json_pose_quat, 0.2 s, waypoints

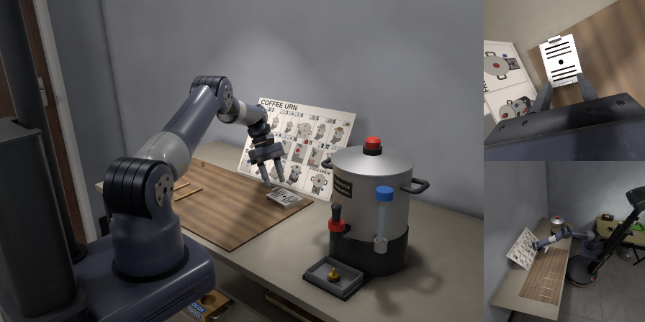R 643 172 847, -7 -42 -90, -99 17 0, 48. Base. Camera -324 -720 1460, 63 68 -38, 72 -70 -6
{"arm": {"position": [0.643, 0.172, 0.847], "rotation": [0.169, 0.630, -0.745, 0.140], "gripper": 0.048}, "base": [0.000, 0.000, 0.000]}

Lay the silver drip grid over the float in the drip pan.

{"arm": {"position": [0.643, 0.170, 0.824], "rotation": [0.169, 0.631, -0.743, 0.143]}}
